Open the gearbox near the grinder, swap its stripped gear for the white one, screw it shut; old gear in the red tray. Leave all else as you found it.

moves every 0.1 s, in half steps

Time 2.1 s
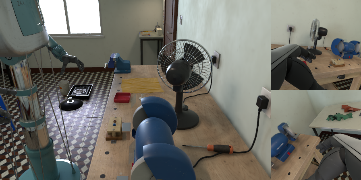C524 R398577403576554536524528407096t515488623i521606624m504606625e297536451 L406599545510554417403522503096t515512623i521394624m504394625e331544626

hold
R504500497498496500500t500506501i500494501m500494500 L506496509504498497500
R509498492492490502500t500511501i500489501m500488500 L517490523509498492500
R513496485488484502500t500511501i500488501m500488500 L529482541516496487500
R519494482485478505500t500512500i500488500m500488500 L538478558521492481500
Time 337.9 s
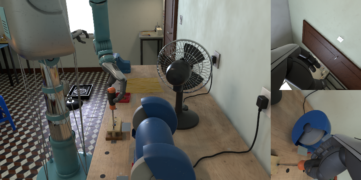C524 R476593442474590464581500442021t517529624i521565625m504567625e462480456 L403579673543565563456575452031t515476624i521430626m504430625e324529670

R502506498502570502500t504518495m500494498
R498496498502542502500
R496484501500512502500
R498480502498480500500
R497484505500452500500
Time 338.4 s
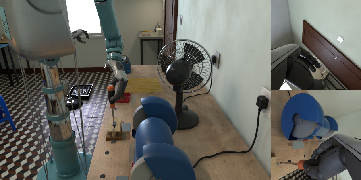C524 R476591442463590476556501417021t521529624i521565625m504566625e462479456 L404579673542565563456575452031t515476624i521430626m504430625e324529670

R491492506500424500500
R489496506500404500500e509484513
R489498506500398500500e508494511
R489500506500396500500t499517494
R489500504500396500500
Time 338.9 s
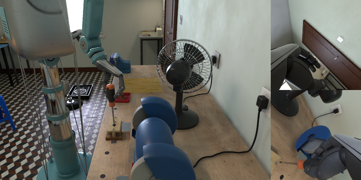C524 R474590443493589455599501487021t521529624i521565625m504566625e464476458 L404579673543565563456575452031t515476624i521430626m504430625e324529670

R488500500500394500500
R487500497500392500500
R489500494500388500500
R490500492500386500500
R492500489500386500500
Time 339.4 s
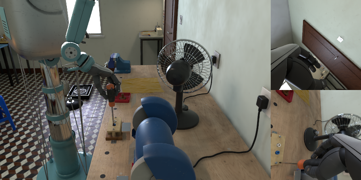C524 R473590443534589471563501577021t520529624i521565625m504566625e462481456 L404579673543565563456575452031t515476624i521430626m504430625e324529670

R493500487500388502500
R496500489500388502500
R498500488500394500500
R500500488500406500500t498517495
R500500492498426500500
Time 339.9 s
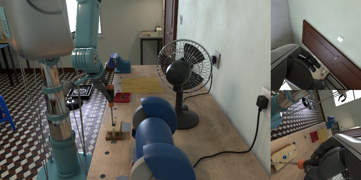C524 R472590441544589509478501597021t520529624i521565625m504566625e458488452 L404579673543565563456575452031t515476624i521430626m504430625e324528670

R501500494498444500500
R501502496500466500500
R502506498
R500506500500498500500
hold
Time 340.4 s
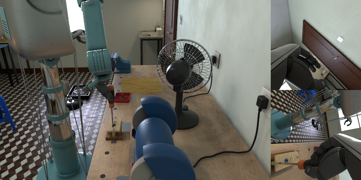C524 R472591440538589524445501583021t519529624i521565625m504566625e457491451 L404579673543565563456575452031t515476624i521430626m504430625e324529670

hold
R500500502
R500506500
R500510500
R498514500
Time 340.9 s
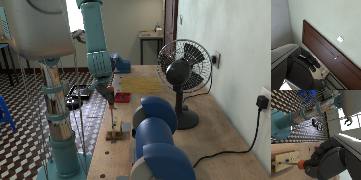C524 R472593441538589524445501583021t519529624i521565625m504566625e456493451 L404579673543565563456575452031t515476624i521430626m504430625e324529670

R500514500500500498500
R500510502500506498500
R498510502500518500500
R497508505500538502500
R497508507500560500500
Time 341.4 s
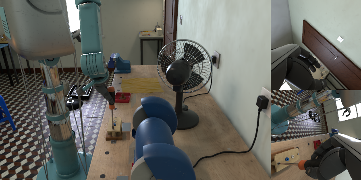C524 R472593442543589516462501593021t516529624i521564625m504566625e456492451 L404579673543565563456575452031t515476624i521430626m504430625e324529670

R498508509500582500500
R498508509500596500500t503518495i500489497m501494498
R500508508500602500500
R504508507498602502500
R506508507500602502500t504518495
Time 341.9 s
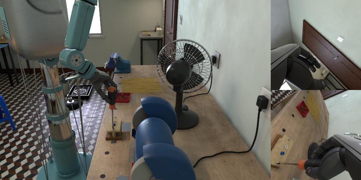C524 R473593443540589477548501588021t516529624i521564625m504566625e460485453 L403579673543565563456575452031t515476624i521430626m504430625e324529670

R506508507500604502500
R507508505500604502500e513488512
R507508505500602502500t505518495
R508508500500602502500
R510508500500602502500
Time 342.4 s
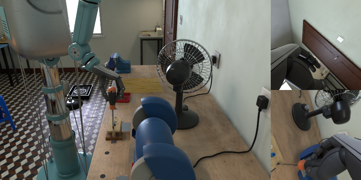C524 R475593443505589454599500512021t517529624i521564625m504566625e463481456 L403579673543565563456575452031t515476624i521430626m504430625e324528670

R508508498500602502500
R507508496502602500500
R507508494502602500500
R507508493502600502500t505518494
R503508495502588502500
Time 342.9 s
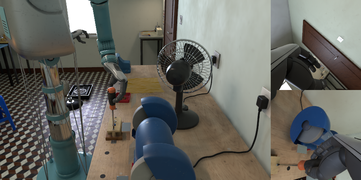C524 R476593442470589466576500435021t517529624i521564625m504566625e462481456 L403579673543565563456575452031t515476624i521430626m504430625e324528670

R501506496502570502500
R500496498500542502500
R498486498500512500500
R498482500500478500500
R495484505500452500500
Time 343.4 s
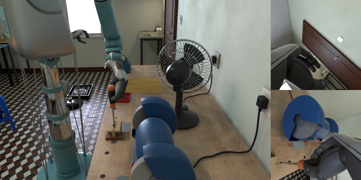C524 R476591442463589474560501420021t521529624i521565625m504565625e462480456 L404579673542565563456575452031t515476624i521430626m504430625e324528670

R491490508498426500500e509476513
R489496508498404500500e511484514
R489500508500396500500t499517495i499488496m500495498
R489500506502396500500
R488500502502396500500
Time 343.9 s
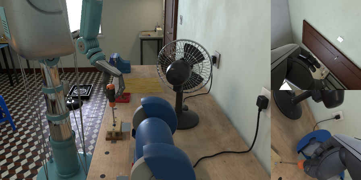C524 R474590443498589455600501497021t521529624i521565625m504565625e463476458 L404579673543565563456575452031t515476624i521430626m504430625e324528670

R486500501500394500500
R487500497500392500500
R489500494500390500500
R490500492500388500500
R490500490500386500500
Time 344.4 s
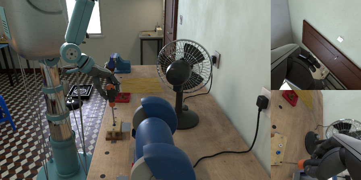C524 R473590443538589474555501583021t521529624i521565625m504565625e462481455 L404579673543565563456575452031t515476624i521430626m504430625e324528670

R492500489500386500500
R496500489500388500500t498517495
R498500488500396500500
R500500488498406502500
R502500489498424500500
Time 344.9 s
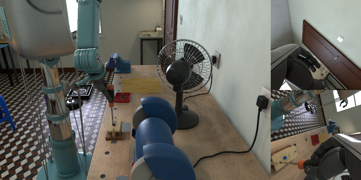C524 R472590441544589513470501595021t520529624i521565625m504565625e458488452 L404579673543565563456575452031t515476624i521430626m504430625e324528670

R503498493498444500500
R502502498500466500500
R500506500500486500500
R500508500
R500504500
